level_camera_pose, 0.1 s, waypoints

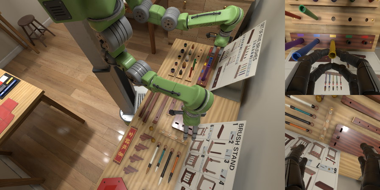R 117 688 211, 0 100 0, 7 0 100, 126, tips 18 -74 147, 18 74 147, -18 74 147, -18 -74 147. L 367 734 667, 0 100 0, 45 0 89, 8, tips 18 12 145, 18 -13 146, -18 -5 143, -18 4 142. Base. Camera 866, -13 87 48, 99 15 0
R529672303500600500507500600126t500500500i500500500m500500500r500500500 L592684417500600500545500589008t500500500i500500500m500500500r500500500 B500500500

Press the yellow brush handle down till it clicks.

R530672303500600500507500600126 L592683417500600500545500589000t500469480i500546466m500536473r500465473 B500500501
